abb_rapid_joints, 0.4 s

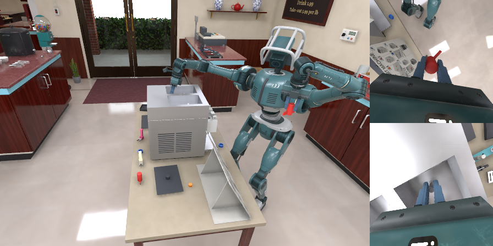R joints 107 53 -91 73 82 -98 63, 559 -419 372, 18 -19 -97, -71 -71 0, 13. L joints 145 48 -118 86 134 -115 -124, 384 291 512, -20 -7 -98, -31 95 0, 27. Torso joints 363. Base. Camera 1332 665 944, -55 -66 -52, -78 62 3
T_ROB_R: MoveAbsJ [106.5,53.1,-90.8,73.3,82.2,-98.4,63.1], vmax, fine, tool0;
T_ROB_R: g_MoveTo 12.7;
T_ROB_L: MoveAbsJ [145.3,48.5,-118.3,86.0,134.5,-115.1,-124.1], vmax, fine, tool0;
T_ROB_L: g_MoveTo 27.1;
Set_torso [362.6];
Set_base [0.0,0.0,0.0];

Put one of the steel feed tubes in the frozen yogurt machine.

T_ROB_R: MoveAbsJ [105.4,53.6,-90.8,73.9,81.9,-97.5,63.4], vmax, fine, tool0;
T_ROB_R: g_MoveTo 0.0;
T_ROB_L: MoveAbsJ [145.2,48.4,-118.3,85.9,134.5,-115.1,-124.1], vmax, fine, tool0;
T_ROB_L: g_MoveTo 0.5;
Set_base [-0.1,-0.1,0.0];
